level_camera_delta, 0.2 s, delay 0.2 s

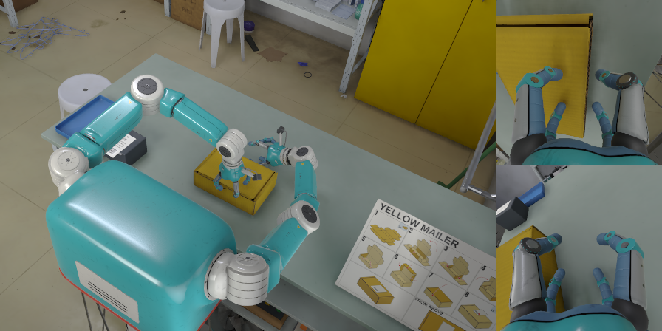R 137 1220 1197, -71 44 55, 54 84 1, 70, tips 0 -41 123, 42 0 123, 0 42 123, -43 0 123. L 53 1183 1002, 7 99 12, 27 9 -96, 67, tips 0 39 123, 40 0 123, 0 -41 123, -39 0 123. Base. Camera 2072, 6 73 68, 100 -9 0

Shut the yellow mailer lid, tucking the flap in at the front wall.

R500500500500500500499t500500500i500500500m500500500r501500501 L499509499494500503498i499500500m500502500r499500500
